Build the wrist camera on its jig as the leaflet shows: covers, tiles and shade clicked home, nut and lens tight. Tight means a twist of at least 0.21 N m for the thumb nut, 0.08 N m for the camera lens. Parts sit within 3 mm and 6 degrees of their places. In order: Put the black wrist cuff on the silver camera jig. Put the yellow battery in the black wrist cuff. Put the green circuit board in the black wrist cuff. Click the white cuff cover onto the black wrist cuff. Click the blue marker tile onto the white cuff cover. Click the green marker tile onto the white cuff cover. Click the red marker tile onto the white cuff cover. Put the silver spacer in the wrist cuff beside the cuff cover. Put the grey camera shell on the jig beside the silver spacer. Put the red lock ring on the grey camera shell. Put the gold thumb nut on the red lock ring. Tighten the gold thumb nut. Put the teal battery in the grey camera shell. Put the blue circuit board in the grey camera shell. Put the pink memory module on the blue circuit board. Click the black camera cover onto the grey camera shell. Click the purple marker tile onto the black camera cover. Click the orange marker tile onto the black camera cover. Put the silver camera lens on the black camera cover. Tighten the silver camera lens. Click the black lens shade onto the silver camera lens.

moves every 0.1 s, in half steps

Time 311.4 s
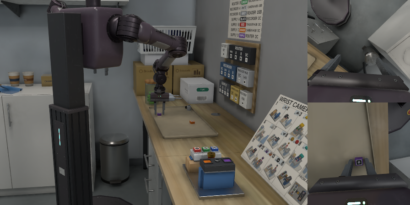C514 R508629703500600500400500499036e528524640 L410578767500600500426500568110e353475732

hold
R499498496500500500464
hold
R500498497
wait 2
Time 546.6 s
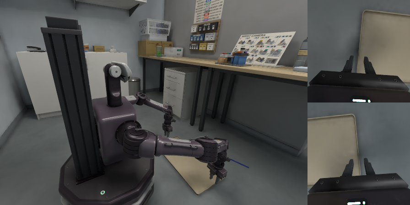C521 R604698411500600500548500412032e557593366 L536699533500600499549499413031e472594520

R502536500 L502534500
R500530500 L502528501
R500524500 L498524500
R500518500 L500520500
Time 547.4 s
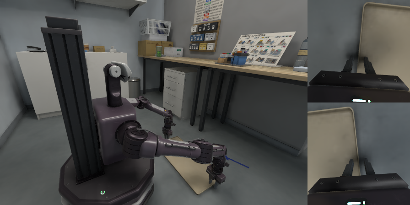C521 R604708412500600500548500412032e555600371 L537708533500600499548499412031e475600516

hold
hold
hold
R498498499500500500468 L500498498500500500468
hold
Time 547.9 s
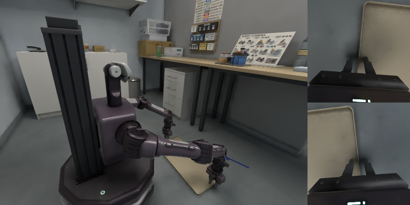C521 R604709411500600500548500412032e555600371 L536709533500600499548499412031e475600516

R500498500
hold
hold
hold
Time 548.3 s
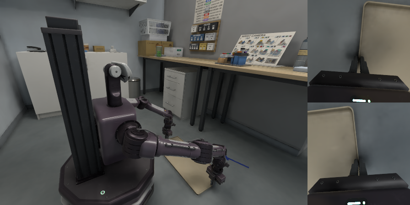C521 R604709412500600500548500412003e555600371 L536709533500600499548499412002e475600516

hold
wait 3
R498494499 L500494500
R498490499 L500490500
R500482500 L500482500
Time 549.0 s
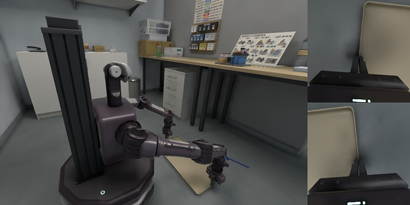C521 R604708411500600500548500412003e555600370 L536708533500600499548500412003e475600516

R502476500 L500476500
R500470500 L500472500
R500468500 L498468500
R500470500 L498470500
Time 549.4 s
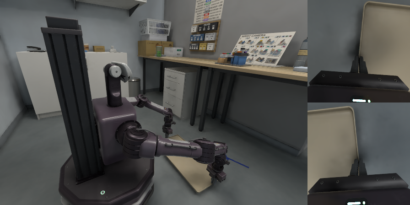C521 R604704411500600500548500412003e556596368 L536704533500600499548500412003e473597518

R500474500 L500472500
R498480499 L500480500
R500484500 L500486500
hold
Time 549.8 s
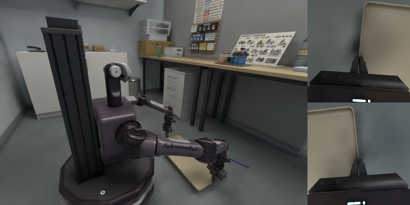C521 R604699411500600500548500412003e556594366 L536699533500600499548499412003e472594520

hold
hold
B499500501
B498499506
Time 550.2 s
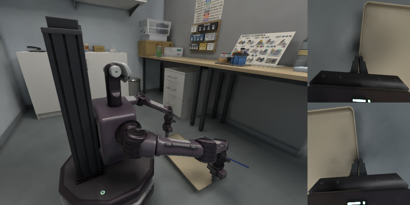C521 R604699412500600500548500412003e556594366 L536699533500600499548500413003e472594520

B496498513
B494498520
B492497526
B490496533
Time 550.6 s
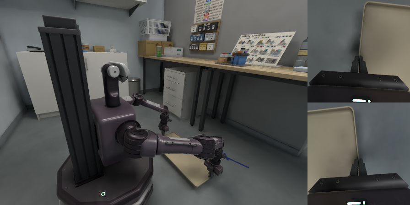C521 R601699420500600500554500416003e557594371 L525699537500600499554499416003e464594519

B488495539
B486494545
B484493551
B483492557
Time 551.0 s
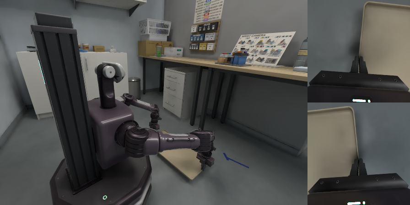C521 R593699438500600500565500424003e556594382 L501699542500600499566499425003e444594516

B481492561
B480491565
B479490569
B478490573
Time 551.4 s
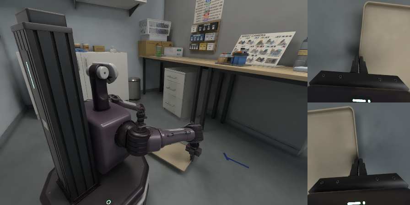C521 R577699460500600500579500439003e553594397 L465699544500600499580499440003e416594507

B477490576
B476489579
B476488581
B475488582
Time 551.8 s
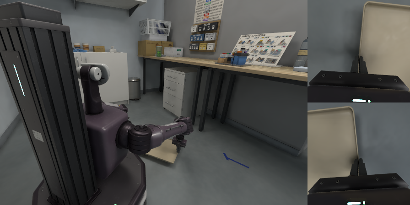C521 R553699482500600500592500460003e544594415 L424699536500600499592499461003e386594489

B475488583
B475488584
B475488584
B475489583
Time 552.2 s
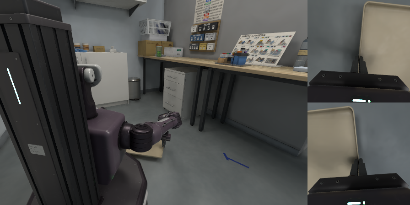C521 R522699498500600500599500485003e531594431 L384699518501600499599499485003e359594462

B475489581
B476489580
B477489577
B477489574
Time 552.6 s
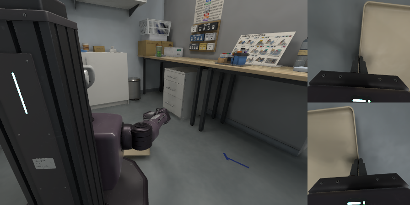C521 R491699506500600500600500509003e515594443 L352699491501600499600499510003e341594431

B478490571
B480491567
B481492562
B482492558
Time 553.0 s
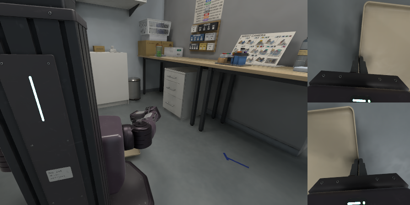C521 R464699506500600500596500529003e500594449 L331699464501600500596499529003e332594402

B484493553
B486493547
B487494541
B489495536
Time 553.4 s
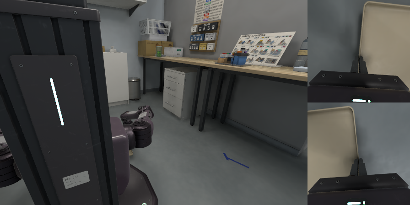C521 R445699503500600500591500542003e488594452 L319699443501600500591499542003e329594380

B491497529
B493498522
B495498516
B498499509
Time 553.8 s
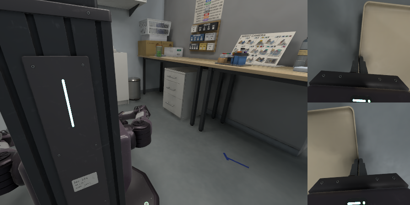C521 R438699501500600500588500547003e482594452 L315699434501600500588499548003e329594369

hold
hold
hold
R500508500 L500508500
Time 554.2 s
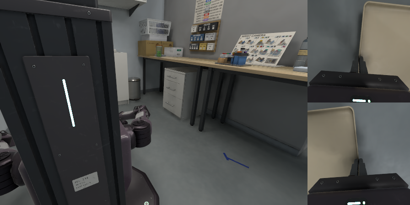C521 R437699501500600500588500548003e482594452 L315699433501600500588499548003e328594369

R500520500 L500520500
R501526498 L501528498
R500526500 L501526498
R500524500 L500522500
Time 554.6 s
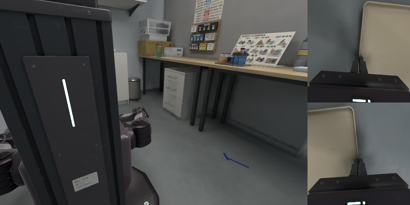C521 R437705501500600500588500548003e479598452 L315705433501600500588500548003e330598370

R500518500 L500518500
R500512498 L500512500
R500506500 L502508500
R500502500
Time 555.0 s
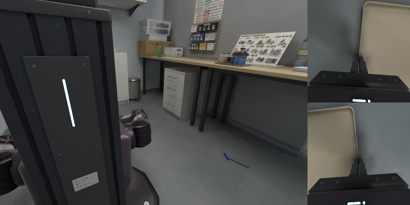C521 R437708501500600500588500548003e478600451 L315709433501600500588499548003e332600371

R500500498 L501500498
hold
hold
L500498500
hold
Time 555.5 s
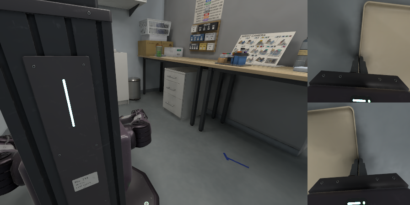C521 R437709500500600500588500548003e478600451 L315709433501600500588500548003e332601371

hold
R500498500500500500529 L502498500500500500529
hold
hold
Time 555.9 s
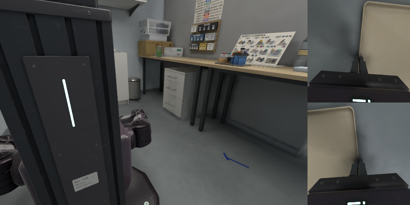C521 R437709501500600500588500548003e477600451 L315709433501600500588500548005e332601372

hold
hold
hold
L500498498
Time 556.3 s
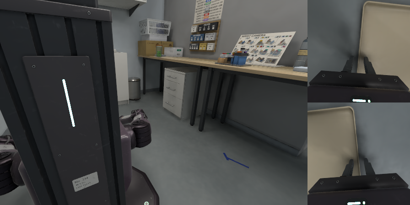C521 R437709501500600500588500548032e477600451 L315709433501600500588500548032e332601372

R501488498 L500488498
R501474498 L500474498
R500456500 L500456500
R500444500 L500444500
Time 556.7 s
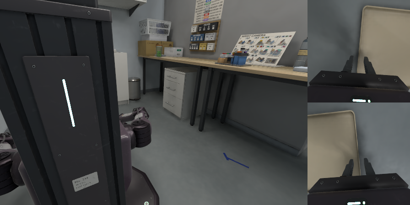C521 R437702500500600500588500548032e480597452 L315702433501600500588500548032e330597370

R502438500 L500438500
R502440500 L500440500
R500454500 L500454498
R500470498 L500470498
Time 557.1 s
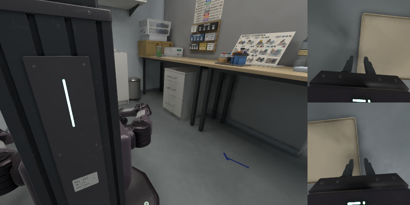C521 R437691501500600500588500548032e484590453 L315691433500600500588500548032e327591367

R501484498 L502486500
hold
L500498500
hold
hold
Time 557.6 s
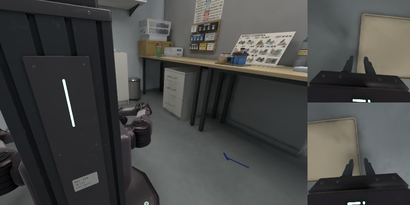C521 R437690500500600500588500548032e485589453 L315690433501600500588500548032e326590367

B499495504
B497488511
B496478519
B494470526
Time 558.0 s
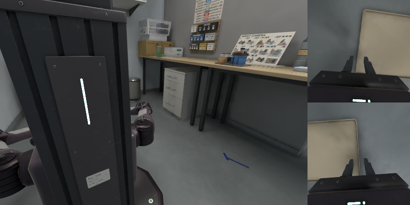C521 R437690502500600500586500551032e486589456 L317690430501600500586499552032e330590365

B493462533
B492454540
B491448545
B490443550
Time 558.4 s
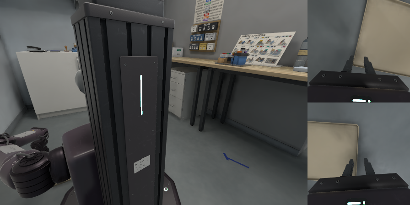C521 R436690507500600500579500562032e490589467 L326690420501600500579499562032e346590358

B490438553
B490435556
B490433558
B489432560
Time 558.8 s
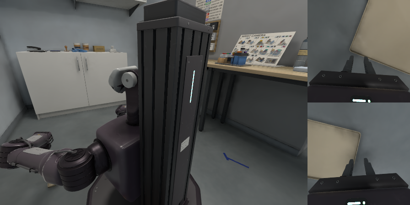C521 R433690514500600500567500574032e494589483 L340690409501600500567500575032e370590351

B489432559
B489433558
B490436555
B491441552
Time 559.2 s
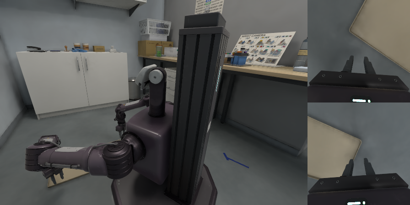C521 R429690520500600500553500585032e494589500 L356690401501600500553500585032e396590349

B491445548
B491451543
B492458537
B494466530
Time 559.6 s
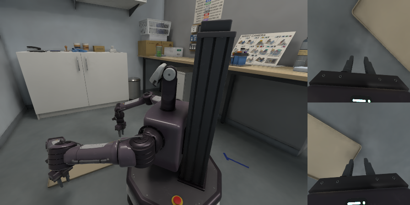C521 R426690524500600500542500591032e493589513 L368690397501600500542500591032e416590350

B495474523
B497482516
B498491508
B499497503
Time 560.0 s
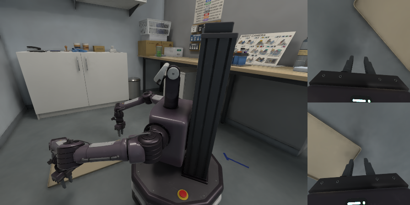C521 R425690525500600500538500592032e492589518 L372690396501600500538500593032e423590351

B500496503
B500492506
B500487510
B500483514
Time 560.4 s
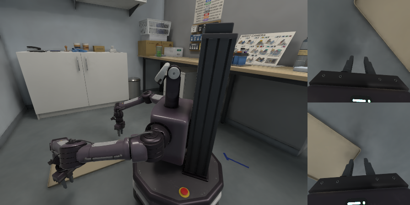C521 R423690526500600500536500593032e491589521 L374690395501600500536499593032e425590352

B501479518
B501476521
B501472523
B500468526
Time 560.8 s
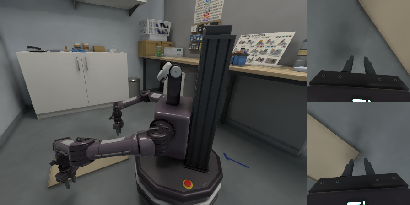C521 R419690529500600500530500595032e487589527 L379690396501600500529499596032e432590355

B501464530
B501461533
B501457536
B502454538
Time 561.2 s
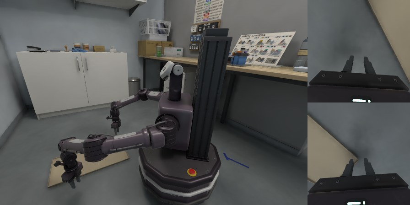C521 R412690533500600500520500598032e481589538 L386690396501600500519499598032e443590362

B502451541
B502448544
B502445546
B503442548
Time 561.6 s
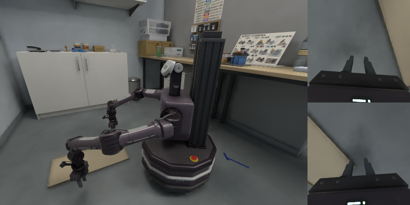C521 R403690537500600500506500600032e470589551 L395690398501600500506499600032e456590371

B503440551
B503438553
B503435554
B503433556
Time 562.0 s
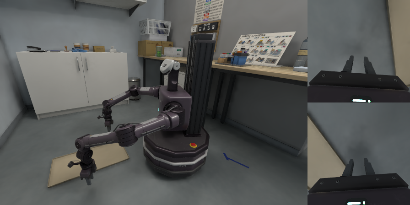C521 R391690541500600500490500599032e455589565 L406690402501600501489499599032e470590385

B504431558
B504430559
B504429560
B504428561
